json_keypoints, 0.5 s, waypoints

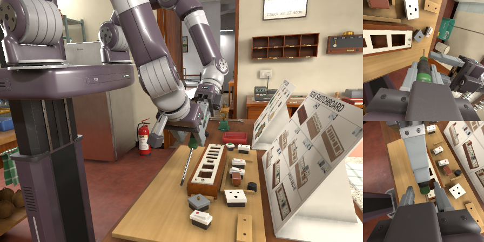R 419 -102 172, 11 66 -75, 98 -18 -2, 47. L 429 -61 185, -13 -69 -71, 0 -71 70, 30. Base. Camera 551 -662 363, -26 93 -24, 96 26 -3
{"right": {"points": [406.6, -180.3, 261.2, 386.2, -95.7, 172.1, 452.5, -107.6, 171.0]}, "left": {"points": [444.7, 22.3, 270.1, 428.8, -78.7, 202.4, 428.9, -43.1, 167.6]}, "base": [0.0, 0.0, 0.000]}

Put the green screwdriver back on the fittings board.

{"right": {"points": [407.7, -171.7, 251.4, 388.2, -86.8, 162.3, 454.5, -99.1, 161.5]}, "left": {"points": [444.5, 22.3, 270.2, 428.5, -75.3, 199.4, 428.5, -46.6, 171.2]}, "base": [-0.1, 0.1, 0.000]}
